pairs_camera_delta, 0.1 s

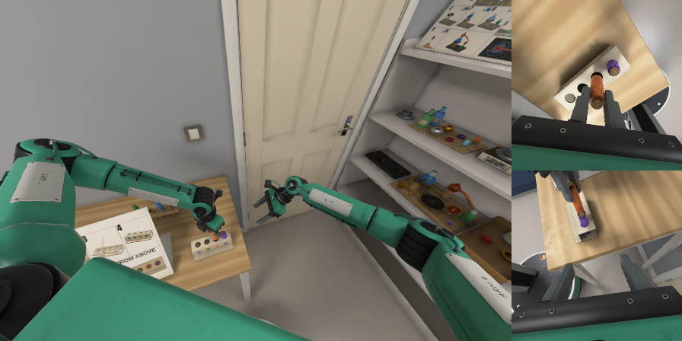R 10 182 746, -69 59 41, -16 -68 71, 70. L -175 248 717, -1 72 69, 86 36 -37, 21. Base. Camera 793, 0 -72 -69

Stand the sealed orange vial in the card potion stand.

R: position x=+0 y=+0 z=+0 | L: position x=+0 y=+1 z=+2 rotation rx=+0.0 ry=+0.0 rz=+0.0 grip=-5 | base forward=+0 left=+0 turn_left=+0.0
